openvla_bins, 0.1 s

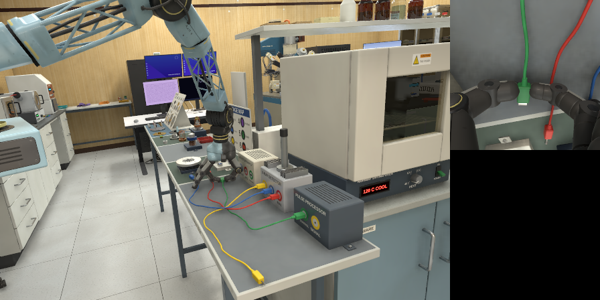R -11 127 1225, 3 93 36, -100 5 -5, 11, tips 0 -20 157, 30 111 168, 0 15 159, -30 107 169. Camera 1308, -8 -96 -27

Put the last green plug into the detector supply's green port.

128 123 126 128 137 131 0 128 128 128 128 127 129 128 128 128 128 126 129
